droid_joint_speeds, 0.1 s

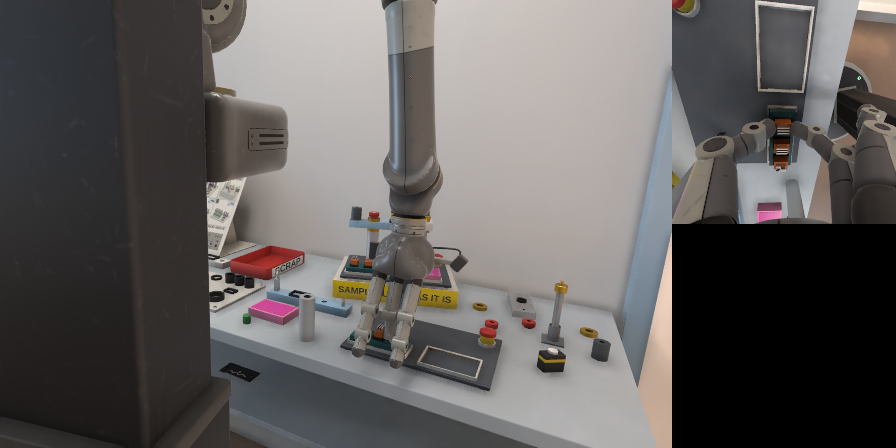R joints 33 54 -10 127 65 8 85, 313 -250 48, -7 1 -100, -97 23 7, 18, tips 0 -23 174, 30 103 173, 0 18 176, -30 108 170. Torso joints 914. Base. Camera -380 -292 385, 95 22 -21, 24 -97 4

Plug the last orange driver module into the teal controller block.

[-0.13, -0.09, -0.12, 0.06, -0.06, 0.12, 0.04, 0.85, 0.000, -0.015, 0.000, 0.000, 0.000, 0.000, 0.000, 0.018, 0.002, 0.000, 0.000, 0.000, 0.001, 0.000, 0.000, 0.00]
